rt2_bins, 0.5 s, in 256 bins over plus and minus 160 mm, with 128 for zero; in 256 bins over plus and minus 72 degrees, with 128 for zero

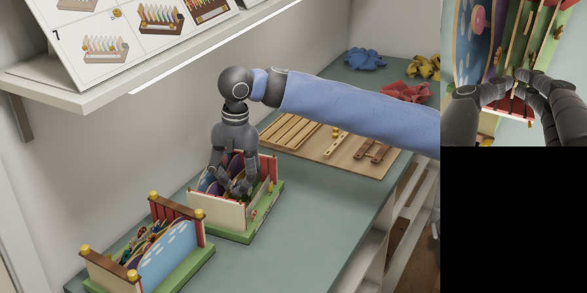R 815 -693 923, 7 -1 -100, -90 44 -7, 0, tips 0 -11 176, 15 11 178, -15 9 178. Base. Camera 970 212 1595, -12 -84 -52, -98 19 -7

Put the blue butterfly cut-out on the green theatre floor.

0 129 130 128 128 128 128 255 128 128 128 128 128 128 128 128 128 128 128 128
